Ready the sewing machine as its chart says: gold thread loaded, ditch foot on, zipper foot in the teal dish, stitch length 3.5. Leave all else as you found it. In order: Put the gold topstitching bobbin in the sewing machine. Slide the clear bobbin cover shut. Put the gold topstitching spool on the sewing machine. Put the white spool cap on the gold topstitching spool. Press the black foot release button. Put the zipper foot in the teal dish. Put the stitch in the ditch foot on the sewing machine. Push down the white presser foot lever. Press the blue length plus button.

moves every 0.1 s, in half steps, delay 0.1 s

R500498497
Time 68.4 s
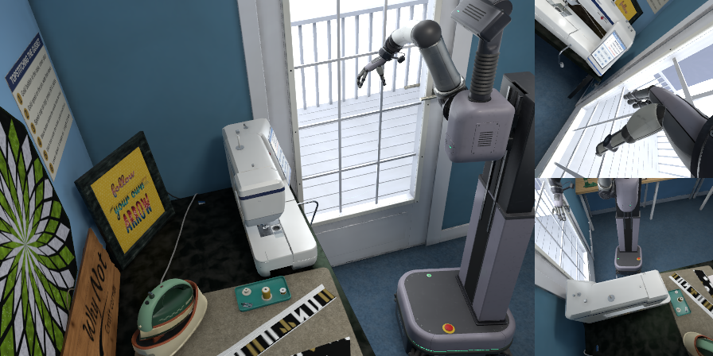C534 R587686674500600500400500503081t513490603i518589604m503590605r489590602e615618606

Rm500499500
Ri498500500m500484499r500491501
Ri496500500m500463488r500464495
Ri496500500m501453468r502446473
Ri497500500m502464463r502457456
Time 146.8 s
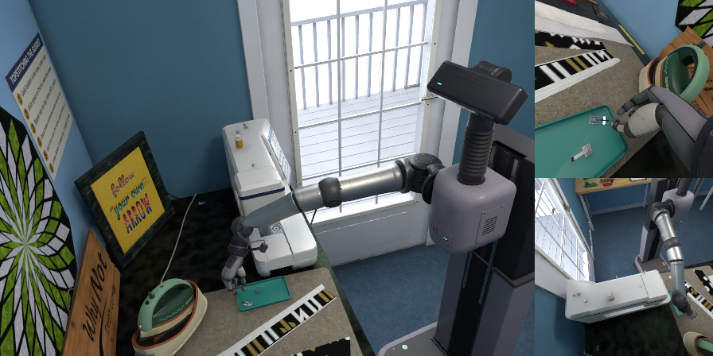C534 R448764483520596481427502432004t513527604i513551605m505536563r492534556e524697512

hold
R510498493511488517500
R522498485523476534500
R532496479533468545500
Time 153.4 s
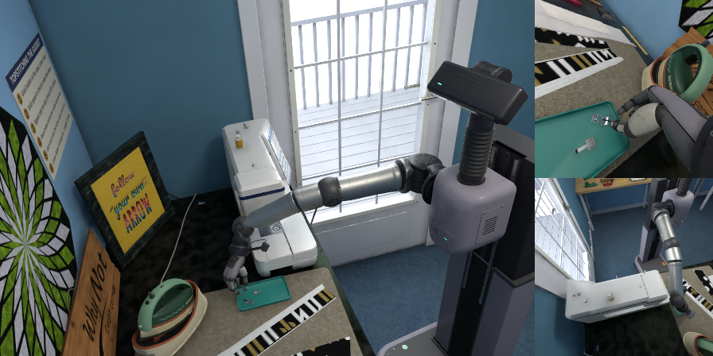C534 R450767484521596481428502430004t513527604i513551605m505536563r492534556e524697512

R510534491
R507528496500502500500
hold
R503506497
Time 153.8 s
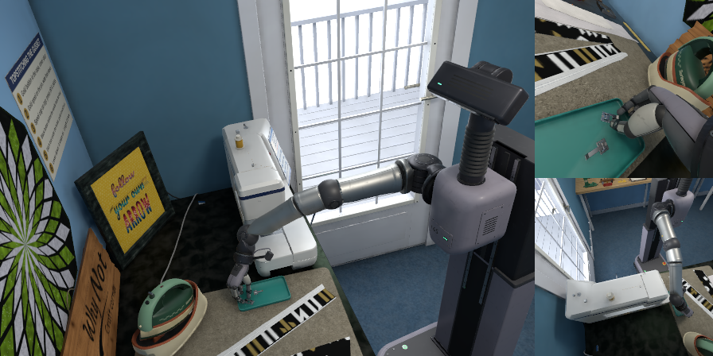C534 R451773482520596481427502431004t513527604i513551605m505536563r492534556e525700512

hold
hold
Rt500503500i499502500
Rt500504500
hold
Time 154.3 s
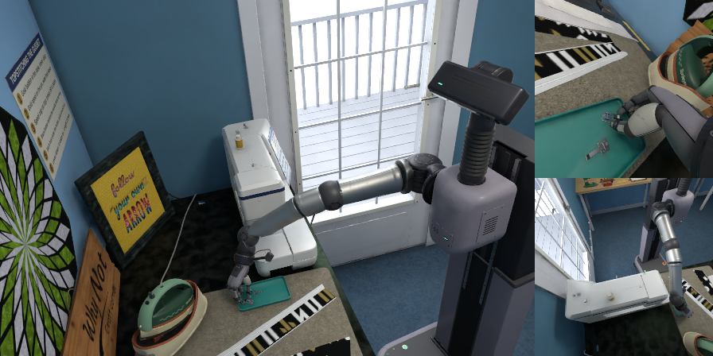C534 R451773482520596481427502431003t513528604i513552605m505536563r492534556e525700512

Rt500504500
Rt500504500
Rt500505500i500501500
R501504499t500506500
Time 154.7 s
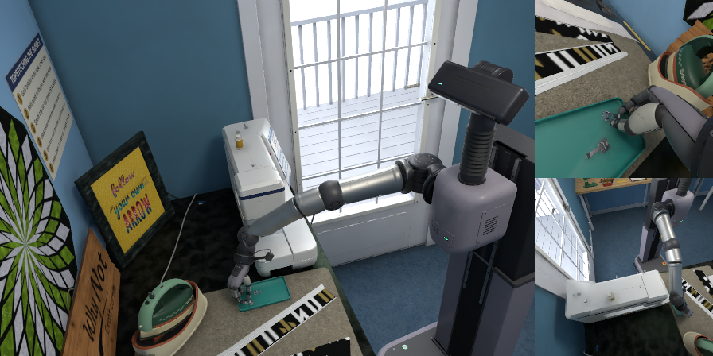C534 R451773482520596481427502431002t513530605i513553605m505536563r492534556e525700512

Rt500506499
Rt500504499i500499500
Rt500508497i501493499m500500498r500500499
R501502499m500500497r500500498
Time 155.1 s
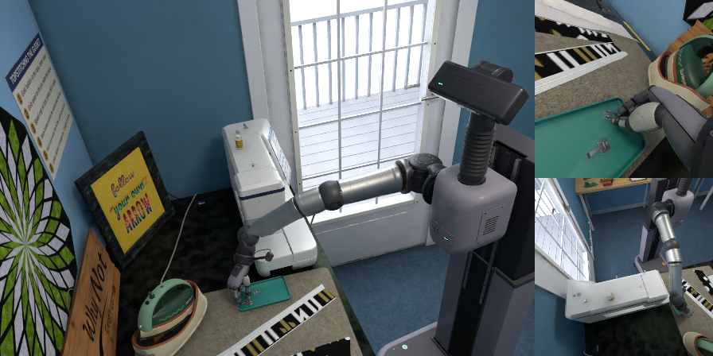C534 R451773482520596481427502431000t514534604i513553605m505536562r492534555e525700512

R501494499i501493498r500500497
R501484499t500507497m500500497
R501476499t500507497i501494498m500500497r500500498
R503470497t500508497i501493498r500500498
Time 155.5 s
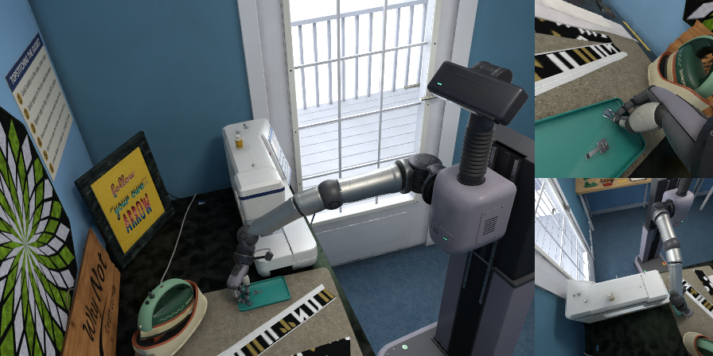C534 R451771482520596481427502431000t513536604i513551605m505537558r492534552e524698512

R504478499t500504499i500496499m500500497r500500498
Rr500500498
R503496500r500501498
Rm500501499
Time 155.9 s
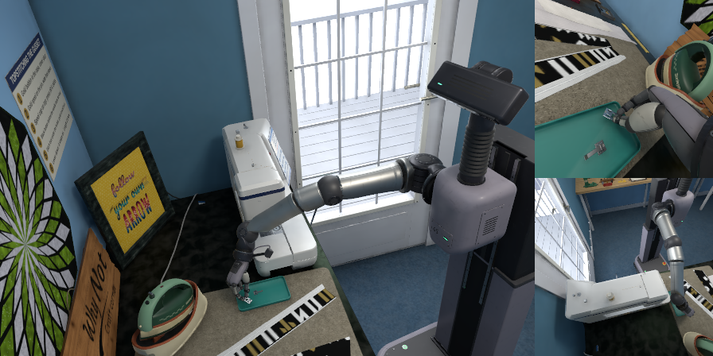C534 R451769482520596481427502431000t513536604i513551605m506537556r492534550e524695512

hold
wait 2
R504496499500522500500
R509496498500544500500
R514494498500558500500
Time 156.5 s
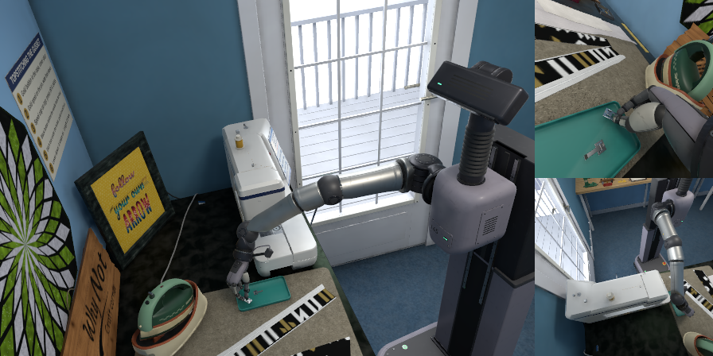C534 R451769482519596480423502436000t513536604i513551605m506538555r492535549e525689511

R517496498500562500500e514424479
R516496499500564500500t501505498i501495498r500501499e513436485
R514496501501564501500t500507497i501494498m500500499e513446491
R514496501501560501500t501505498i501495498r500501499e508458506
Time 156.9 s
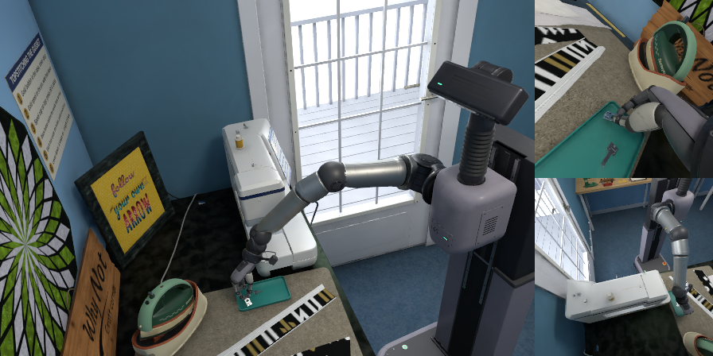C534 R453768482510596474405501470000t513536604i513550605m506538555r492535549e527677508

R520502501503554497500t500504499i500497499e504472540
R518500499502554496500e497490576
R514494498500558500500t501505498i501495499e495500572
R511490498500560503500t501507497i501494498m500500499e497502538
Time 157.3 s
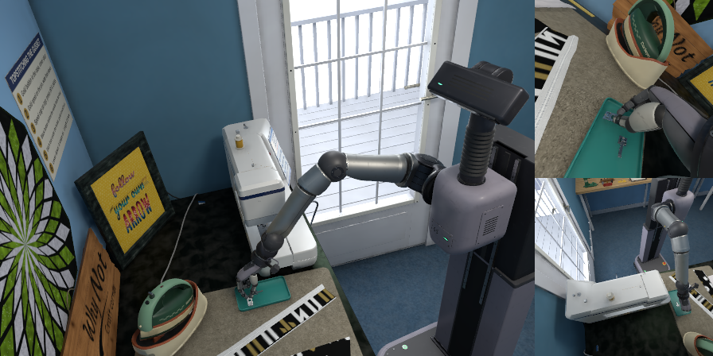C534 R455769482502596472400503504000t513536604i513550605m506538554r492536548e526674518

R510490496500562503500t501508497i501492498r500500499
R512494495501564501500t501509497i501491497
R511496498500564500500t501505498i501495498
R511498498501564499500t500504499i500497499
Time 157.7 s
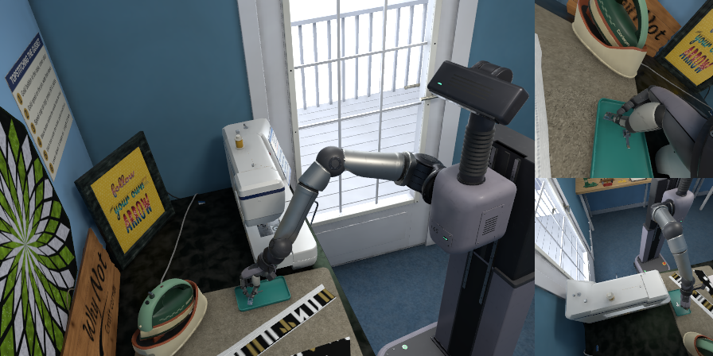C534 R457768482490596474409502541000t513536604i513550605m506538553r492536547e527674516

R510498499500564500500m500500501r500500501
R509498498500564500500
R507498496501564501500i501496499
R506498495503562500500
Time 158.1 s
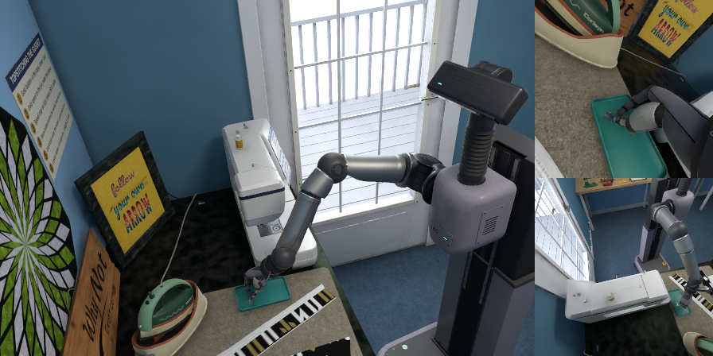C534 R457768482481596479431502572000t513537604i513551605m506537554r492536548e527677509

R504500496501562499500t501504498
R503504497500558500500
R504512499500552500500t501505498i501494498
R504522499500538500500t501507497i501493497m500500499r500500499
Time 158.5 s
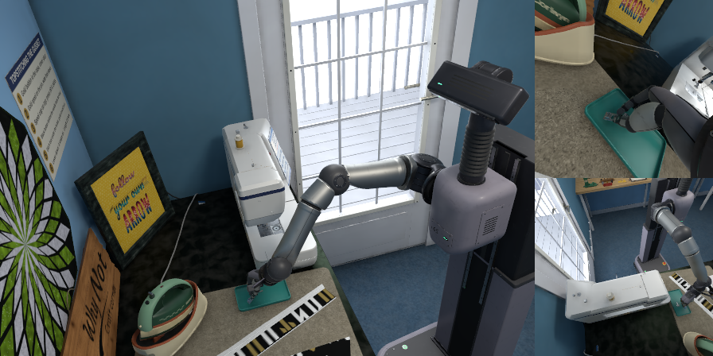C534 R458768482475596488462502592000t513536604i514551605m506538554r492536548e527684503

R504528499t501508497i501491497
R503524497t501507497i501493497
R501514499t501504499i500496499
Rm500500501r500500501
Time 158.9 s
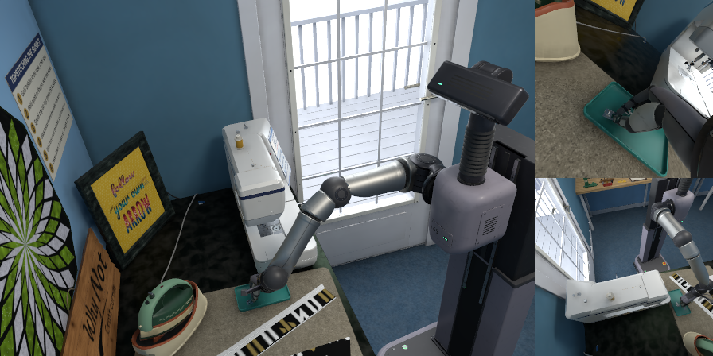C534 R458773482474596491474502597000t513536604i514551605m506537553r492536547e527690500

hold
Rt501506498i501494499
Rt501507497i501493498m500500499r500500499
Rt501506498i501494498m499500500r500499500
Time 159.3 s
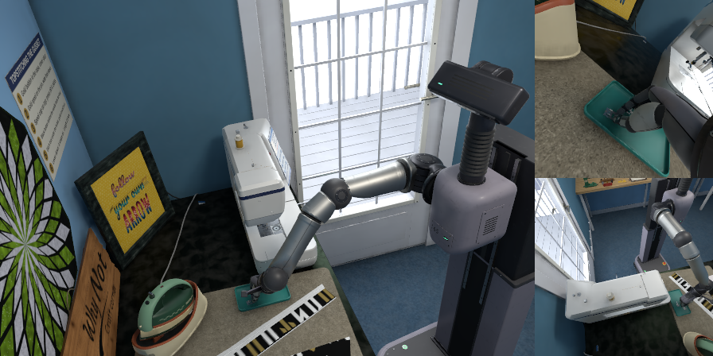C534 R458773482474596491474502597000t513536604i514550605m506537554r492536548e527690500

Rt501500499i500497499m500500502r500499503
R501500499t500494500i499500500m500499507r500500505
Rt500491501i499502501m500499505r500500506
Rr500499504
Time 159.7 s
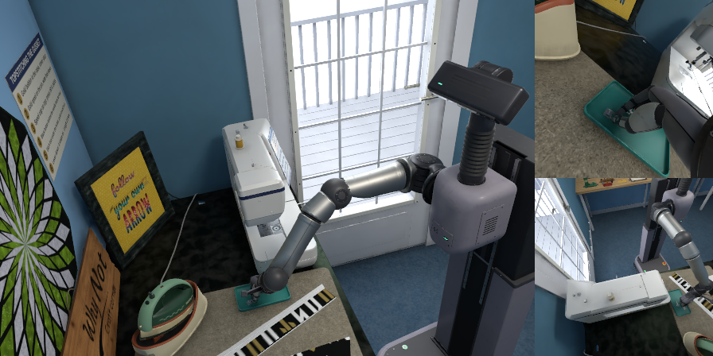C534 R458773482474596491474502597000t513533604i513550605m506537558r492535551e527690500

Rm500500502r500499503
R503500500i499503500r500499502
Rm500500502
R501490501500502500500m500500502
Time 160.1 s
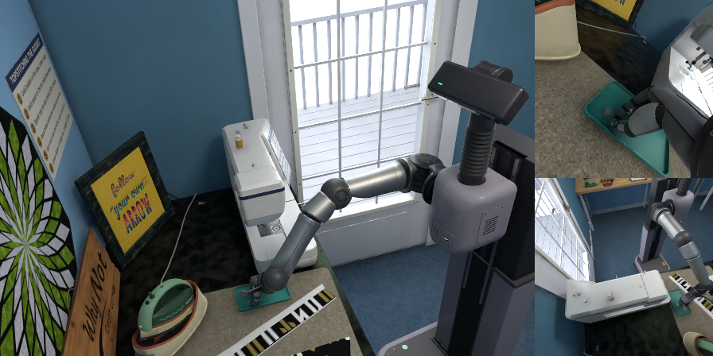C534 R458773481474596491474502597004t513527605i513551605m506536560r492534555e527690500

R503474500
R510466502497500514500
R527472505493498536500i500500501
R545484511486498556500i500499500
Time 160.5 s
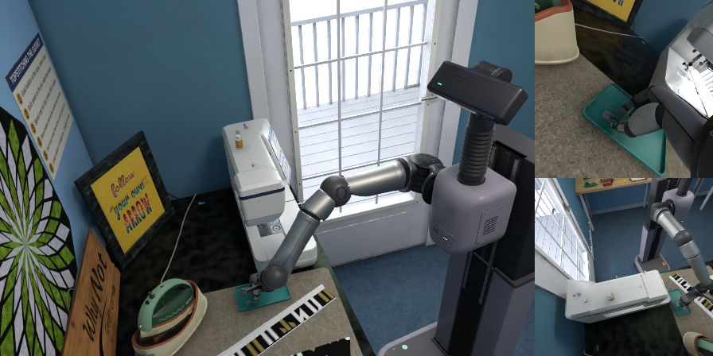C534 R458769482470595490474502597005t513527605i513553605m506536562r492534556e527683502

R555494512483498564500
R546496512483500556500
R529498506
R513498502
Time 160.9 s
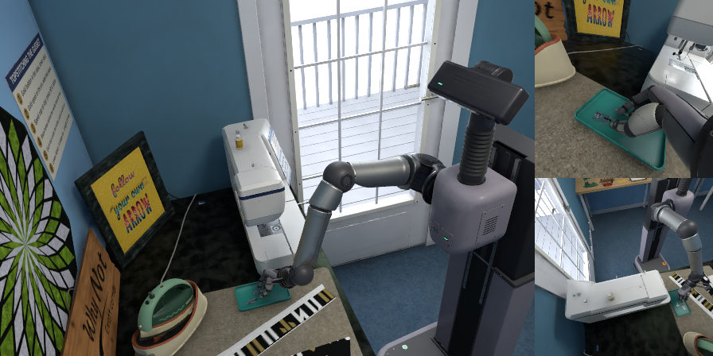C534 R465767484440578482472501596005t513527605i513552605m506536562r492534556e530674498

hold
hold
hold
R486506497
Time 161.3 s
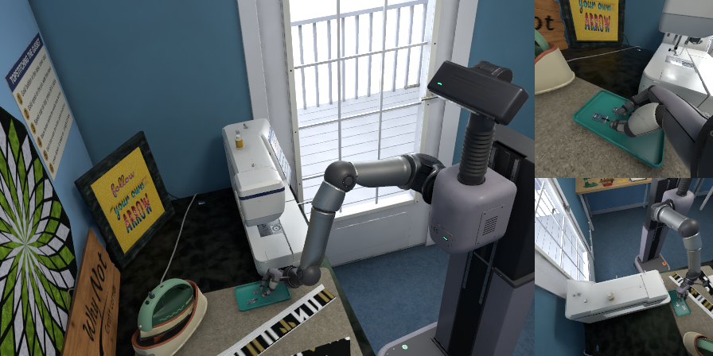C534 R466767484437576481473502596005t513527605i513552605m506536562r492534556e530674498

R472516493
R464522493
R468524491499498501500
R479524495
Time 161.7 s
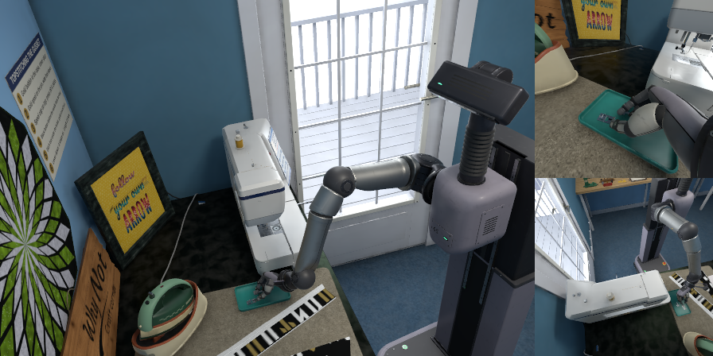C534 R460771482437576481473502596005t513527605i513552605m506536562r492534556e529680498

R492520497
R499514499
hold
hold
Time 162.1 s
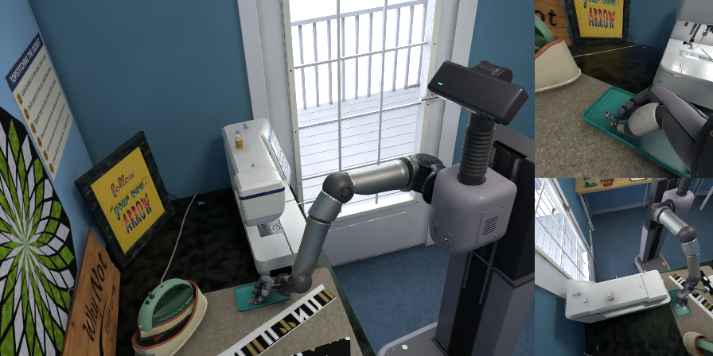C534 R459773482437575480472502596005t513527605i513552605m506536562r492534556e528683497

hold
Rt499506499i500501500
hold
hold
Rt499502500
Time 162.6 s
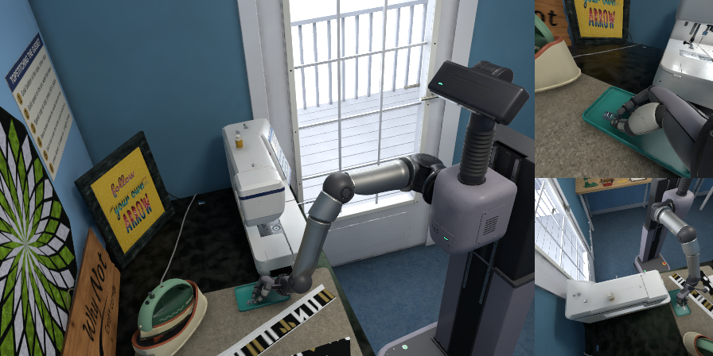C534 R459773482437575480472502596000t514531604i513552605m506536562r492534556e528683497

Rt499504499i500496499r500500499
Rt500505498i501494498m500500498r500500498
R503496500t500506498m500500497r500500497
R503486500t500505498i501494499
R503476500t499506498i500494499m500500497r500500498
R501470499r500500498
